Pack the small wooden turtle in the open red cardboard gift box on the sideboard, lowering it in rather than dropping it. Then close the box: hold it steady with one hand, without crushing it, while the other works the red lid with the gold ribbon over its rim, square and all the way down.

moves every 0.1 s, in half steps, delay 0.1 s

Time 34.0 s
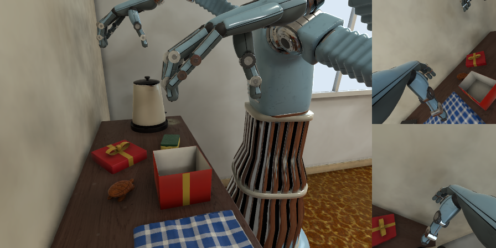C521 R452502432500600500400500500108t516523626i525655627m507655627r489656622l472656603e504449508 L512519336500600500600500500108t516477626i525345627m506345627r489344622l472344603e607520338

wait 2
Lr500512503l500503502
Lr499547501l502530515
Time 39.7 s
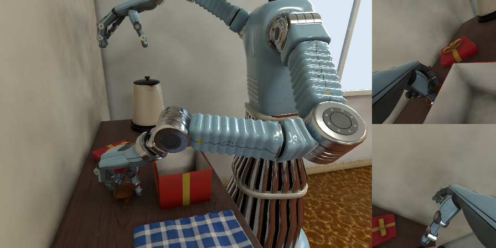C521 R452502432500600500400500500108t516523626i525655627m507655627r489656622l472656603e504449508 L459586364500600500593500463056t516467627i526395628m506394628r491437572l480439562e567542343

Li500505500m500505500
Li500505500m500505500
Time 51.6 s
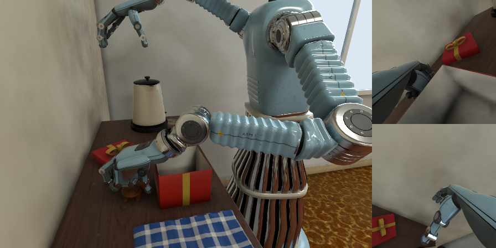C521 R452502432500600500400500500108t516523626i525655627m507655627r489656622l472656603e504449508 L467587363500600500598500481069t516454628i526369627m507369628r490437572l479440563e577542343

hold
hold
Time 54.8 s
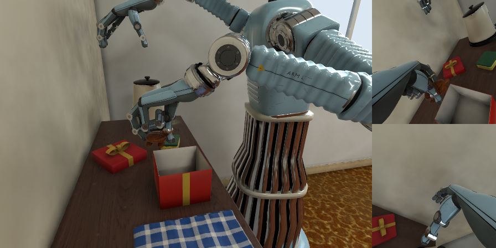C521 R452502432500600500400500500108t516523626i525655627m507655627r489656622l472656603e504449508 L487553366499600500592501461048t516444628i526379627m507380627r490435558l478437551e589526335

L568534508500508498500
L548524507502506498500
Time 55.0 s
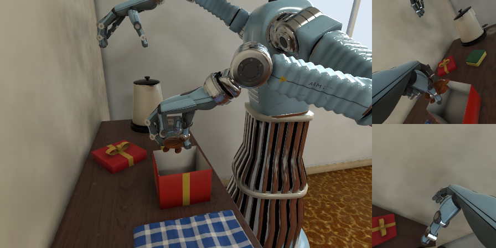C521 R452502432500600500400500500108t516523626i525655627m507655627r489656622l472656603e504449508 L497557367499600500590501457048t516444628i526379627m507380627r490435558l478437551e602529340

L525512504
R500500500 L508504501
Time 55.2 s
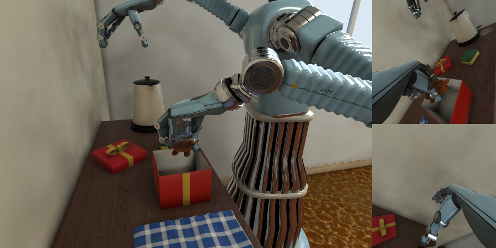C521 R452502432500600500400500500108t516523626i525655627m507655627r489656622l472656603e504449508 L500559367500600500590501456048t516444628i526379627m507380627r490435558l478437551e605529341

hold
hold
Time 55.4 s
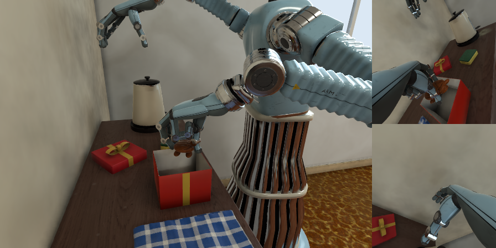C521 R452502432500600500400500500108t516523626i525655627m507655627r489656622l472656603e504449508 L500559367500600500590500456048t516444628i526379627m507380627r490435558l478437551e605529341

L500524502
L500548502
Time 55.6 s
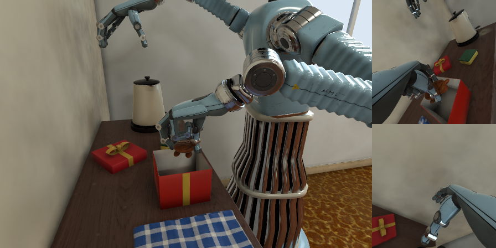C521 R452502432500600500400500500108t516523626i525655627m507655627r489656622l472656603e504449508 L500559367500600500590500456048t516444628i526379627m507380627r490435558l478437551e605529341

L500564500
L500570500
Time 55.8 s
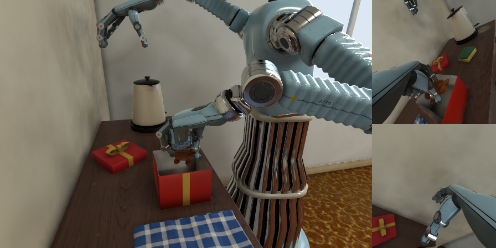C521 R452502432500600500400500500108t516523626i525655627m507655627r489656622l472656603e504449508 L500566367500600501590500456048t516444628i526379627m507380627r490435558l478437551e605531342

L500570500
L502562500
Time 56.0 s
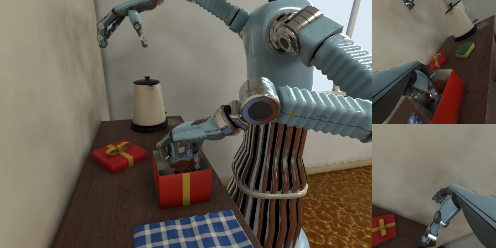C521 R452502432500600500400500500108t516523626i525655627m507655627r489656622l472656603e504449508 L500574367500600501590500456048t516444628i526379627m507380627r490435558l478437551e606534344

R500500502 L502548502
L500532502
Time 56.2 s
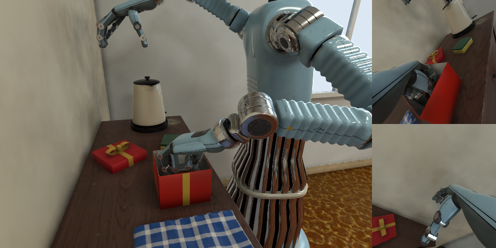C521 R452502432500600500400500500108t516523626i525655627m507655627r489656622l472656603e504449507 L500581367500600501590500456048t516444628i526379627m507380627r490435558l478437551e607537346

L500524500
L500520500
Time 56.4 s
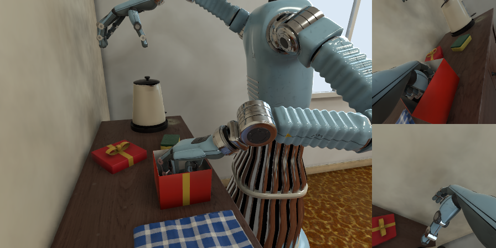C521 R452502433500600500400500500108t516523626i525655627m507655627r489656622l472656603e504449508 L500584367500600501590500456048t516444628i526379627m507380627r490435558l478437551e607539348

L502512500
hold
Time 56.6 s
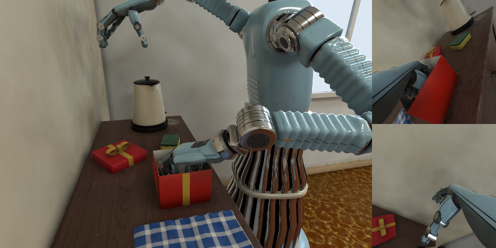C521 R452502432500600500400500500108t516523626i525655627m507655627r489656622l472656603e504449508 L500586367500600500590500456048t516444628i526379627m507380627r490435558l478437551e607539348

hold
L500500502
Lt500495500i500504500m500503500
Lt500498500i500501500m500501500
Lt500501500i500499500m500499500
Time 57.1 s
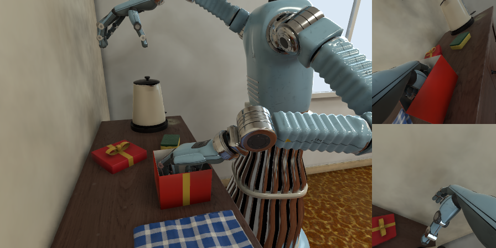C521 R452502433500600500400500500108t516523626i525655627m507655627r489656622l472656603e504449508 L500586367500600500590500456048t516444628i526379627m507380627r490435558l478437551e607539348

Lt500503500i500497500m500497500
L500500500t500505500i500496500m500496500
hold
Lt500501500i500497500m500496500r500500502l500500502
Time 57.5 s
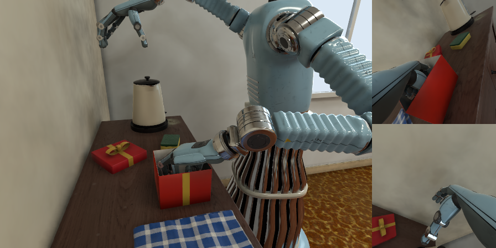C521 R452502433500600500400500500108t516523626i525655627m507655627r489656622l472656603e504449508 L500586367500600500590500456054t516447628i526376627m507377627r490435558l478437551e607539348

Lr500501506l501501505
Lt501500500r500501505l502503506
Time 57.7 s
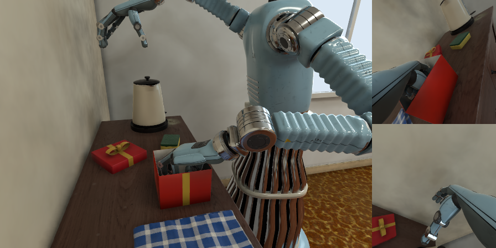C521 R452502433500600500400500500108t516523626i525655627m507655627r489656622l472656603e504449508 L500586367500600500590500456059t516449628i526373627m507374627r490436559l478438552e607539348

Lt500501500m500499500r500501508l501501504
L500496500r500499505l501500502
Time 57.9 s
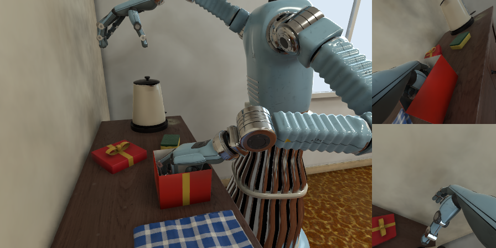C521 R452502433500600500400500500108t516523626i525655627m507655627r489656622l472656603e504449508 L500586367500600500590500456059t516449628i526373627m507373627r491436563l479439555e607539348

L500476500r500499504l501500502
L500452500r500500503l501500502
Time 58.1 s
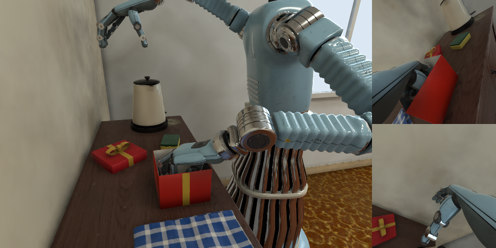C521 R452502433500600500400500500108t516523626i525655627m507655627r489656622l472656603e504449508 L500585367500600500590500456060t516450628i526373627m507373627r491436567l479439557e607539348

L500430500r500500503l501500502
L500418502l501500502
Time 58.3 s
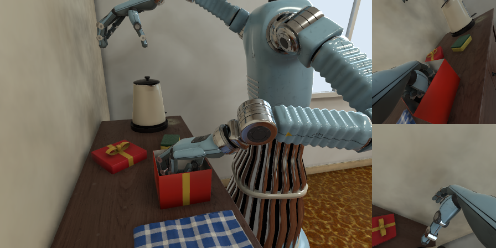C521 R452502433500600500400500500108t516523626i525655627m507655627r489656622l472656603e504449508 L500581367500600500590500456060t516450628i526373627m507373627r491436568l479439559e607537347

L499412504r500500502l501500502
L491416507500502500500l500500502
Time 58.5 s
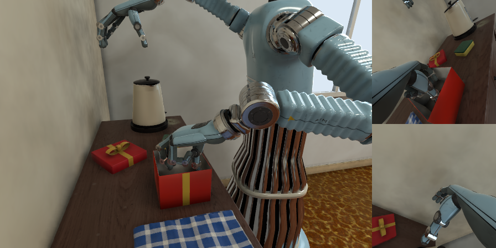C521 R452502433500600500400500500108t516523626i525655627m507655627r489656622l472656603e504449508 L500572367500600500590500456060t516450628i526373627m507373627r491436570l479439560e606534344

L466438526500506500500l500500502
L436464546500510500500e414494469
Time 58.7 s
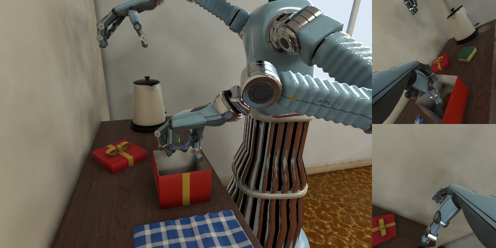C521 R452502433500600500400500500108t516523626i525655627m507655627r489656622l472656603e504449508 L499562368500600500590500456060t516450628i526373627m507373627r491437571l479440561e604530341

L420480557500510500500l501500501
R500500500 L414488560500510500500
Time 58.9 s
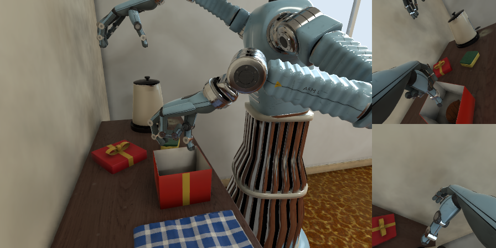C521 R452502432500600500400500500108t516523626i525655627m507655627r489656622l472656603e504449508 L493558373500600500588500453060t516450628i526373627m507373627r491437572l479440562e595529338

L415492562500512502500
L415492562500512502500
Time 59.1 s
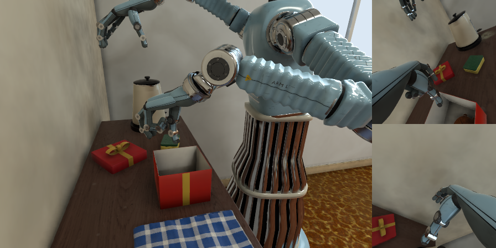C521 R452502432500600500400500500108t516523626i525655627m507655627r489656622l472656603e504449507 L481557381501600500586499448060t516450628i526373627m507373627r491437572l480440563e577528335

R500500502 L415494562500512502500
L415498564500512502500e391520527
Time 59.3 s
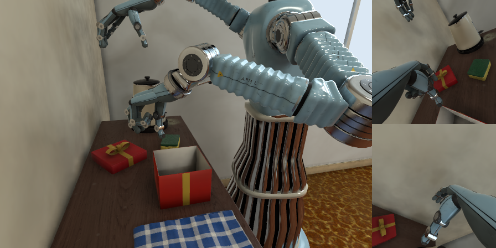C521 R452502432500600500400500500108t516523626i525655627m507655627r489656622l472656603e504449507 L474556386501600500584499445060t516450628i526373627m507373627r491437572l480440563e570528335

L417512564500512502500
L421528561500512502500
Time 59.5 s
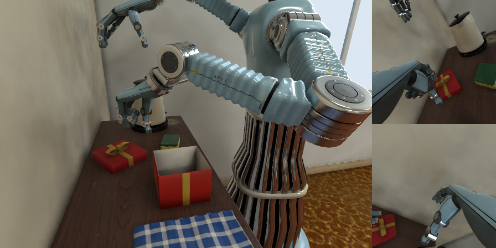C521 R452502433500600500400500500108t516523626i525655627m507655627r489656622l472656603e504449508 L463556394501600499581499441060t516450628i526373627m507373627r491437572l480440563e553530340

L429546552501512504500
L440556544503510504500
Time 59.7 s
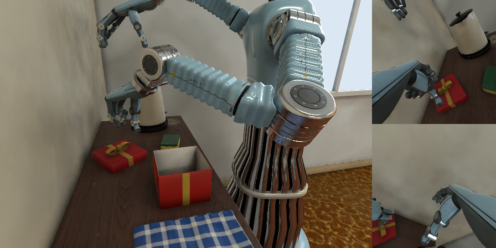C521 R452502433500600500400500500108t516523626i525655627m507655627r489656622l472656603e504449508 L456559399501600499578499438060t516450628i526373627m507373627r491437572l480440563e548532342

R502498500 L459550533500508502500
L477536522500506502500
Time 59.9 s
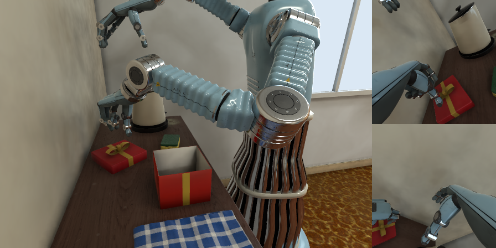C521 R452502433500600500400500500108t516523626i525655627m507655627r489656622l472656603e504449508 L450564404501600500576500435060t516450628i526373627m507373627r491437572l480440563e542535347

L490520512
hold
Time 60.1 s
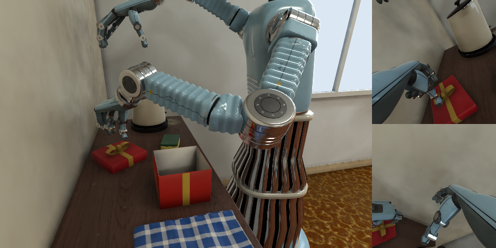C521 R452502433500600500400500500108t516523626i525655627m507655627r489656622l472656603e504449508 L446569406500600500574500433060t516450628i526373627m507373627r491437572l480440563e539537350

hold
hold
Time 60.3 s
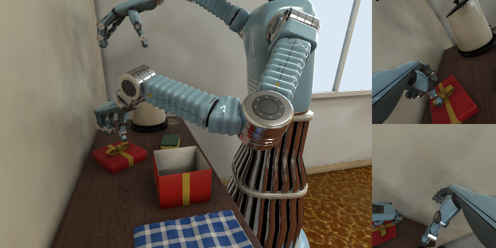C521 R452502432500600500400500500108t516523626i525655627m507655627r489656622l472656603e504449508 L446569407500600500574500433060t516450628i526373627m507373627r491437572l480440563e539538350

R506504499498498500500t500508501i500488500m500488500r500488500l501494503 L500508500t500495500i500505500m500505500
R512510498496494499500t500510502l501491503 L500516500
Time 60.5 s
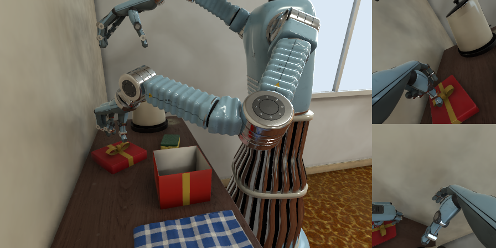C521 R452502432500600500400500500108t516523626i525655627m507655627r489655622l472655603e504449508 L446569407500600500574500433060t516450628i526373627m507373627r491437572l480440563e539538350

R518514497494492499500t500511500i500488500m500488500r500488500l500488502 L500522500i500505500m500505500
R524518496494490499500t500512500i500488500m500488500r500488500l499488500 L500524502t500496500i500505500m500505500
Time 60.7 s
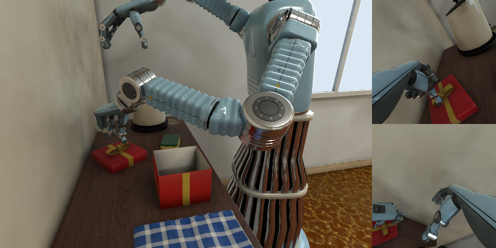C521 R453503432500600499400500498100t516529627i525645627m506645627r489646622l473649606e504449509 L446571406500600500574500433053t516446628i526377627m507377627r491437572l480440563e539538350

R530524495491488497500t500510500i500495500m500495500r500495500l499494499 L502522502t500496500i500505500m500505500
R532526495489486496500t500508499i500495500m500495500r500495500l500496499 L502518500i500505500m500505500
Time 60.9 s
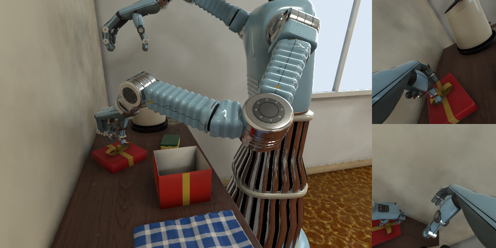C521 R455505431501600496400501494087t516535629i525639627m506639627r489639622l473641607e504450511 L446574407500600500574500433049t516445628i526379627m507379627r491437572l480440563e540539351

R534528495489484496500t500506499i500497500m500497500 L500516500t500497499i500505500m500505500
R535530492490484498500t500496499 L500516502t500497499i500505500m500505500
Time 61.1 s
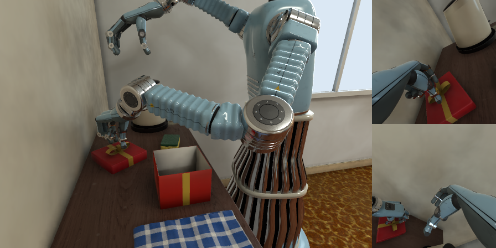C521 R460509430503600491401502488077t516542628i525635627m506635627r489636622l472637606e503453516 L446576406500600500574500433042t516442628i526383627m507383627r491437572l480440563e540541352

R535530492488484498500t500499500i500496500m500497500r500499500 L500514500t500496499i500505500m500505500
R535528492488484498500t500501500i500499500m500499500 L502512500t500495499i500505500m500505500
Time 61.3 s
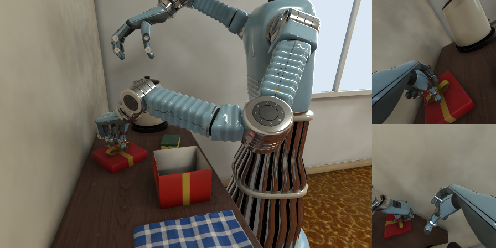C521 R464512429504599487402502482076t516540627i525633627m506633627r489635622l473637606e502455519 L446578407500600500574500433036t516439627i526387627m507387627r491437572l480440563e541541352

R536530494489484496500t500506500i500498500 L502506500t500495499i500505500m500505500
R535530492489484496500t500507501i500497501m500499500 Lt500495500i500505500m500505500
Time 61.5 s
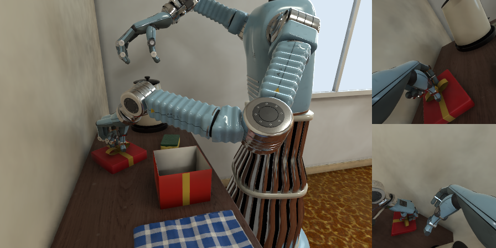C521 R467515428506598483403501475074t516542628i525632627m506632627r489634622l473637606e502458522 L446579407500600500574500433029t516436627i526390627m507390628r491437572l480440563e541542352

R535530492489484496500t501500500i500501500m500501500 Lt500495502i500505500m500505500
R533530493490486498500t500499500i500503500 Lt500495500i500505500m500505500
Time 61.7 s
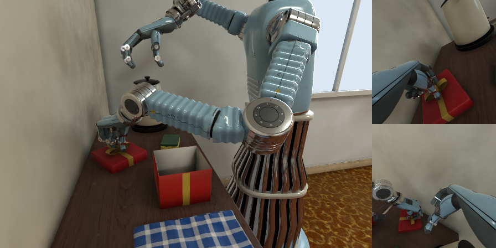C521 R471518427508598480405502469068t516546628i525630628m506632627r489634622l473637606e502461524 L446579407500600500574500433023t516432627i526393627m507393628r491437572l480440563e541542352

R532528495490486498500 Lt500495499i500505500m500505500
R530526495490486498500 Li500505500m500505500
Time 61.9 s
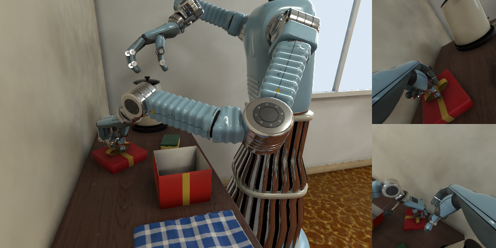C521 R474521427509597477406501466071t517544628i525632628m506633627r489634622l473637606e501463525 L446579407500600500574500433018t517429628i526395628m507395628r491437572l480440563e541542352

R525520494491488497500 Lt500499501i500501500m500505500
R519516495493492497500 Lt500502500i499501499m500501499
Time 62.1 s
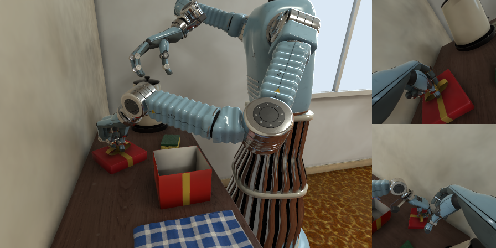C521 R477524426512596474408500461072t516544628i525633628m506633627r489634622l473637606e501466528 L446579406500600500574500433013t516427627i526397628m507398628r491437572l480440563e541542352

R514512498496494499500 L500500500t500498499i499502499m500501499r499500497l500500498
R510508498498496498500 Lt500494498i499504499m500502499r499501496l501500496
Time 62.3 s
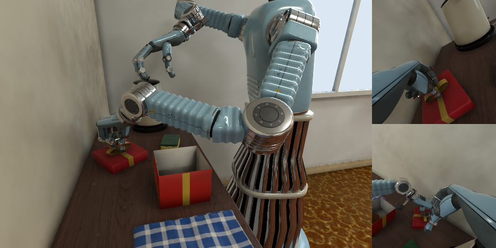C521 R480525425513595472409500458072t516544628i525633628m506633627r489634622l473637606e501468529 L446579407500600500574500433014t516429628i526398627m507400627r491437572l480440563e541541352

R506506499498498498500
Lt500494499i500506499m499506499r500500496l501500496
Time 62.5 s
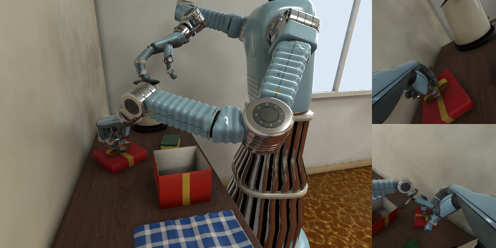C521 R481526425514595471410500456072t516544628i525633628m506633627r489634622l473637606e501470530 L446579407500600500574500433012t516428627i525399627m507399627r490437569l479440560e541542352

Lt501492496r500500496l501500497
Lr500500496l501500497
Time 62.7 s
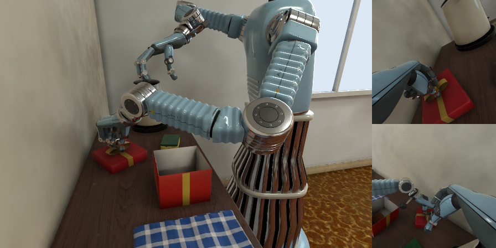C521 R481527425515594471410500456072t516544628i525633628m506633627r489634622l473637606e501470530 L446579407500600500574500433011t516428628i526400627m507401627r490437567l479439558e541542352

L502496500m500505499r500500496l500500497
L506476497500504500500r500500496l500500497
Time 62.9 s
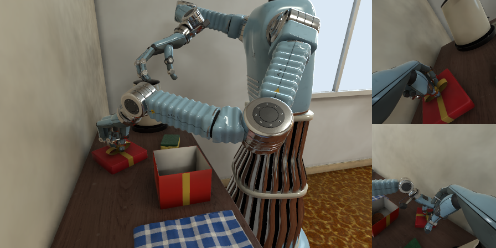C521 R481527425515594471410500456072t516544628i525633628m506633627r489634622l473637606e501470530 L446579407500600500574500433010t516427626i526401627m506401627r491438564l479439556e541541352

L511454492500510500500
L524434482500514500500t500493498r500499497l500499497
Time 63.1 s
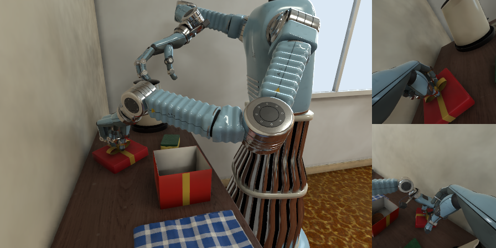C521 R481527425515594471410500456072t516544628i525633628m506633627r489634622l473637606e501470530 L447576406500600500573500431010t517427626i526401627m507401627r491438562l479439554e541539350

L540424471500518500500
L554426459498522500500
